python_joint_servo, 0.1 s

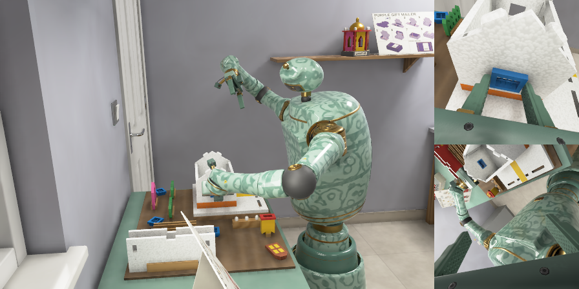R joints 123 79 -70 114 -66 110 -138, 345 -251 1189, -8 74 -66, -42 -63 -65, 110. L joints 94 61 -97 110 148 -48 -59, 472 126 908, 0 -85 -53, -100 0 -1, 46. Torso joints 238. Base. Camera 549 1468 1479, -6 -96 -28, -100 7 -3
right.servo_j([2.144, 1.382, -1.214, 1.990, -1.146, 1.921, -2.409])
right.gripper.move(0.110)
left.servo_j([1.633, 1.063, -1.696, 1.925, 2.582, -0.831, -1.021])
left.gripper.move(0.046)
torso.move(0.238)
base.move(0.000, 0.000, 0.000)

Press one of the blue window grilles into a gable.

left.servo_j([1.632, 1.061, -1.696, 1.926, 2.581, -0.827, -1.021])
left.gripper.move(0.041)
